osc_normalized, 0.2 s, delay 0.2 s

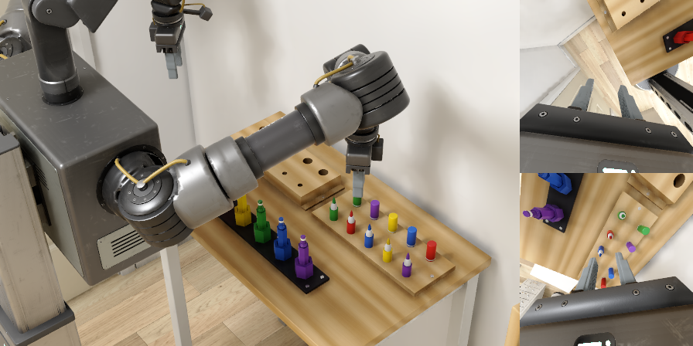R 554 -192 158, 0 0 -100, 72 69 0, 33. L 450 336 231, 1 0 -100, -68 -73 0, 45. Base. Camera -373 -1194 1316, 44 64 -64, 80 -59 -5

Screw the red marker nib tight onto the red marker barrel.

[-0.001, 0.015, -0.081, -0.007, -0.001, 0.069, 0.40, 0.000, 0.000, 0.000, 0.000, 0.000, 0.000, 0.19, 0.000, 0.000, 0.000]
